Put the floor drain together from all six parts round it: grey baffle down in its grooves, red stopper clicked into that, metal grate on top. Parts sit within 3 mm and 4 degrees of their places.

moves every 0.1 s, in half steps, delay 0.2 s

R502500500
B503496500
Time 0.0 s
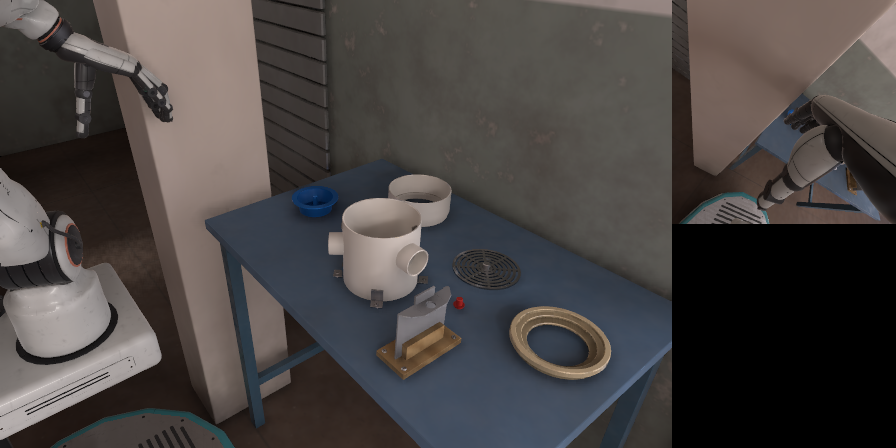C532 R382592507500600500579500561136t521485675i530648677m506649678r482650673l460647646e381537381

B511486500
B521473500
B528464500
B529462500
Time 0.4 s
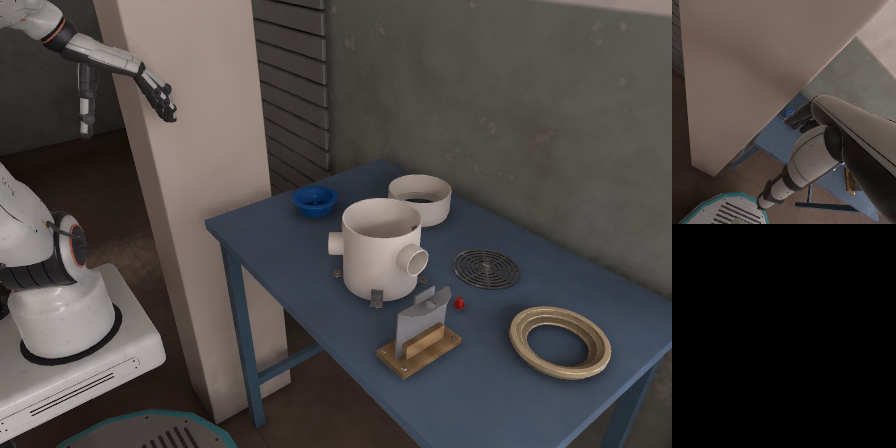C532 R389592505500600500579500561136t521484675i530648677m506649678r482650673l460647646e388537379

B526467500
B519476500
hold
hold
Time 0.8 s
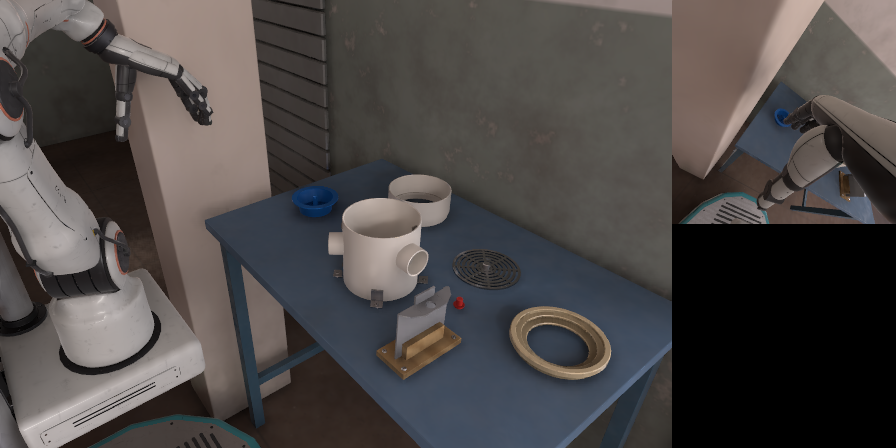C532 R408592500499600500579500562136t521484675i530648677m506649678r482650673l460647646e405537375

hold
hold
hold
hold
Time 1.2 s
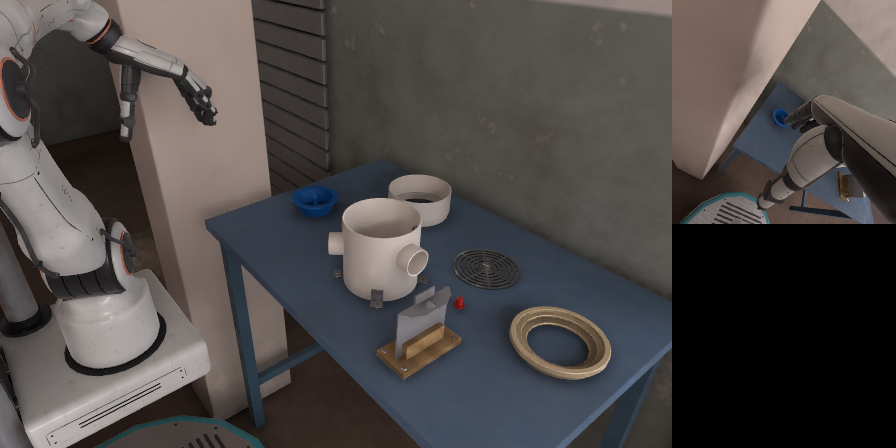C532 R407592500500600500579500561136t521484675i530648677m506649678r482650673l460647646e406537375

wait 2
Ri501500500r500491501l500499501
Ri502500500m502500500r500454496l502475509
Ri503500500m503500500r502414462l507431500
Rr503424433l510413463
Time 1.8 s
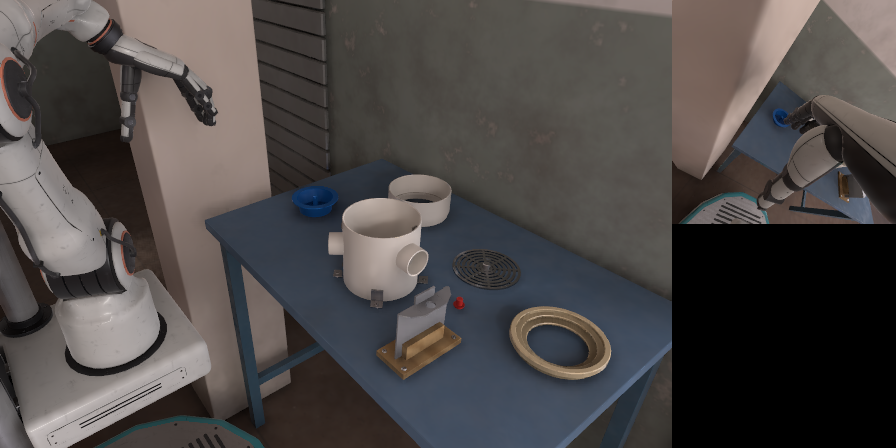C532 R408592500500600500579500561136t521485675i531648677m506649678r482633674l461640649e406537375

Rr503461430l507441435
Rr501492461l502480443
Ri501500500r501499487
Rr500500497l501500493
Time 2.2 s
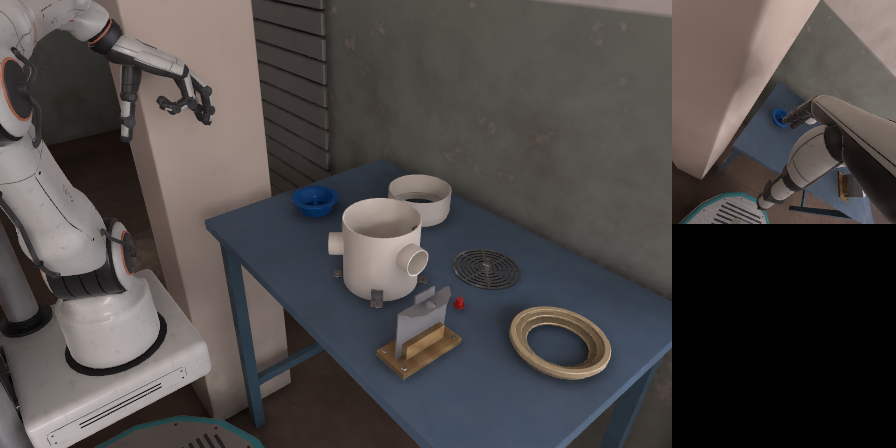C532 R408592500500600500579500561136t521484675i533648677m509649678r486557598l469555593e406537375

R510500491500504500500t500505501i500492501m500495500r500501497l501500497
R527502478500510500500t500510501i500487501m500489500
R550502460500518498500t500511501i500486500m500488500r500500499
R570504445500526498500t500513500i500489500m500488500
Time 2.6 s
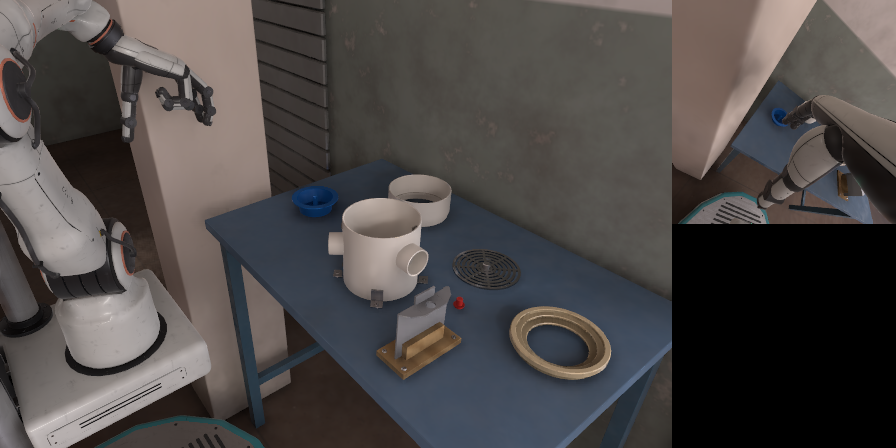C532 R410592498500600500581500559131t522490676i533640678m509644678r486557594l470555585e405538373

R582506435500532498500t500512500i500488500m500488500
R588506432499534496500t500512500i500487500m500488500
R588506432499534494500t500513500i500488500m500488500
R568506445497528495500t500512500i500488500m500488500
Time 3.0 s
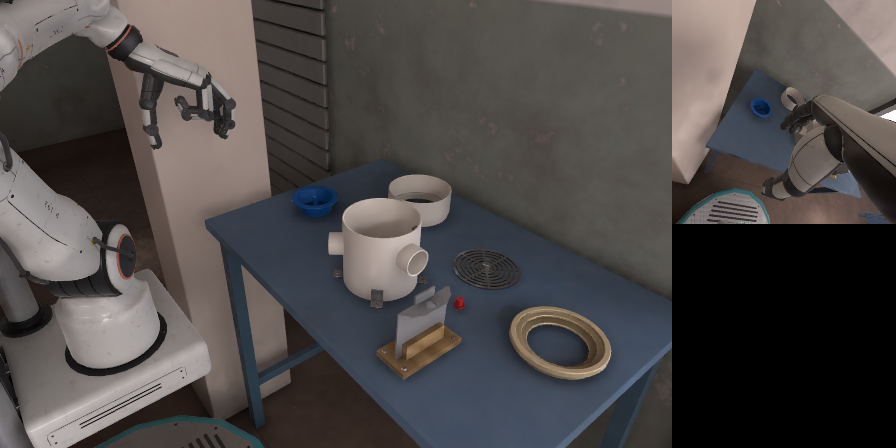C532 R427593486500600501592500540099t522505677i533623678m509628678r486557594l470555585e396543365

R536504472t500511500i500488500m500488500
Rt500510500i500488500m500488500
Rt500510500i500488500m501488500
Rt500510500i500488500m500488500
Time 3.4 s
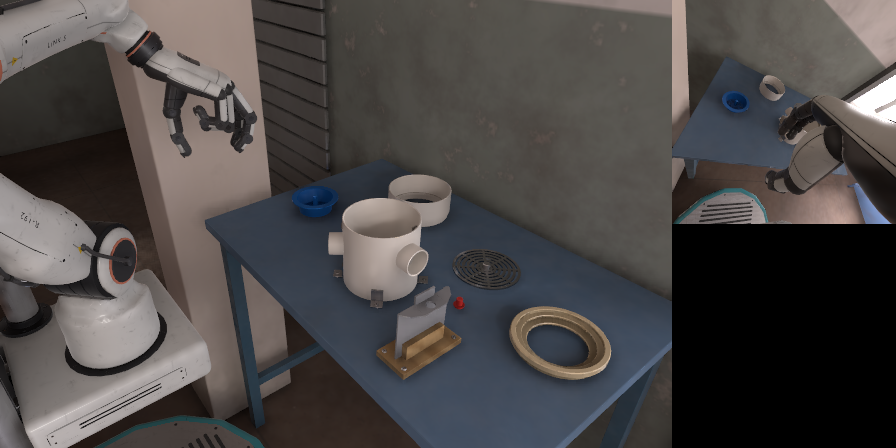C532 R436594479502600500596499528069t522520677i533608678m508612678r486557594l470555585e390545363

Rt500509500i500488500m500488500
Rt500510500i500495500m500488500
Rt500510500i500495500m500495500
Rt500510500m500495500
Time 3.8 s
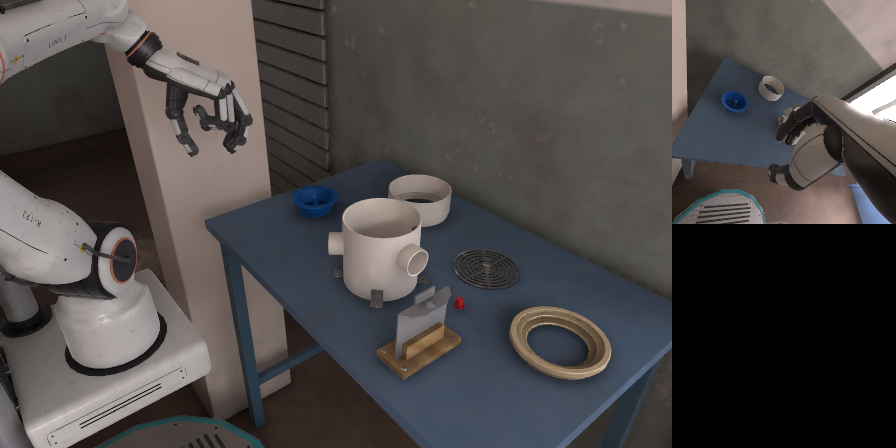C532 R436594479502600499596498528042t522532677i533594678m509597678r486557594l470555585e390544363

Rt500506499i500493499m500496499r500500499l500500499
Rt499500500i500499500m500498500r500501500l501500500
Rt500503499i500499499m500498499r500501500
Rt501515496i499494498m500494497r500500497l501501498
